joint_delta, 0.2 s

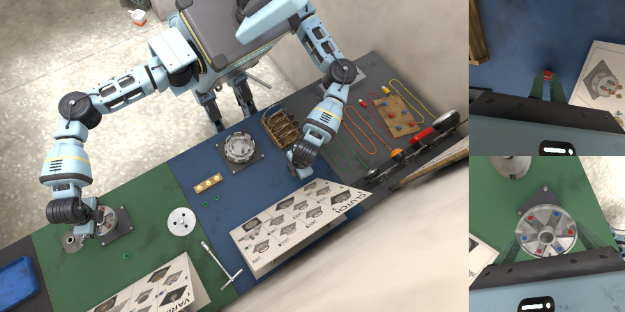R joints 107 100 -84 72 -87 86 -87, 299 -752 107, 0 0 -100, -87 50 0, 103. L joints 109 -1 -94 65 -96 83 -32, 541 -54 24, 0 0 -100, 99 -16 0, 14. Torso joints 395. Base. Camera 686 -441 1053, -31 21 -93, 58 82 -1

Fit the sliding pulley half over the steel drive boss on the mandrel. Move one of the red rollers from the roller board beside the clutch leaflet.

R488494485495508472500490 L500501500502499499501486 B500500500
